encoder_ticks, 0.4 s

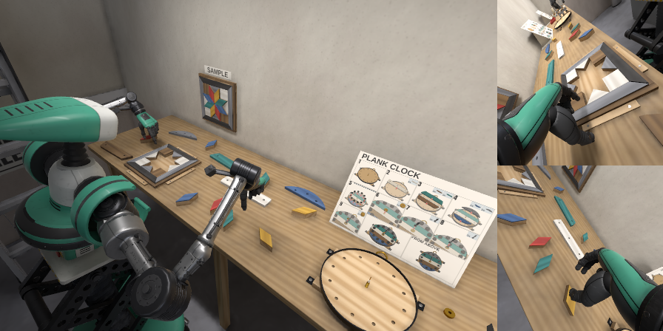R joints 116 106 -75 114 110 -82 -18, 394 -426 181, -1 0 -100, 87 49 -1, 40, tips 15 19 124, 24 74 126, 6 74 125, -10 41 66, -21 39 60. L joints 96 72 -74 86 123 -87 -70, 505 337 86, 0 -1 -100, -7 100 -1, 51, tips 15 -1 124, 15 -92 127, 6 -43 75, -10 -40 66, -21 -39 60. Torso joints 171. Base. Camera -97 -832 764, 64 52 -57, 64 -77 2
3369,3252,1190,3345,3301,1116,1848,40,15,19,124,24,74,126,6,74,125,-10,41,66,-21,39,60,3141,2864,1208,3021,3446,1053,1247,51,15,-1,124,15,-92,127,6,-43,75,-10,-40,66,-21,-39,60,171,0,0,2048

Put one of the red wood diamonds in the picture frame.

3368,3252,1188,3345,3301,1118,1848,39,16,19,124,24,74,126,6,74,125,-10,41,66,-21,39,60,3163,2761,1186,2686,3414,977,1094,35,15,-12,124,15,-81,125,6,-43,75,-10,-40,66,-21,-39,60,172,0,0,2048
